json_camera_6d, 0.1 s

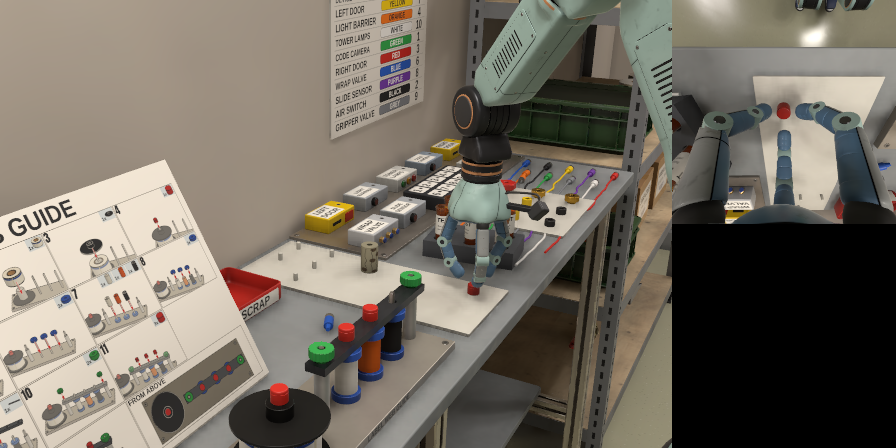R 212 73 1226, 0 94 35, -87 17 -46, 33, tips 0 -25 147, 21 12 146, -21 13 147. Base. Camera 543, 0 -94 -35
{"arm": {"position": [0.212, 0.073, 1.226], "rotation": [0.491, 0.303, -0.817, -0.871, 0.167, -0.461], "gripper": 0.033, "thumb": [0.000, -0.025, 0.147], "index": [0.021, 0.012, 0.146], "middle": [-0.021, 0.013, 0.147]}, "base": [0.000, 0.000, 0.000]}

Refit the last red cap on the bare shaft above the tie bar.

{"arm": {"position": [0.213, 0.087, 1.231], "rotation": [0.491, 0.303, -0.817, -0.871, 0.167, -0.461], "gripper": 0.033, "thumb": [0.000, -0.025, 0.147], "index": [0.021, 0.012, 0.146], "middle": [-0.021, 0.013, 0.147]}, "base": [0.000, 0.000, 0.000]}
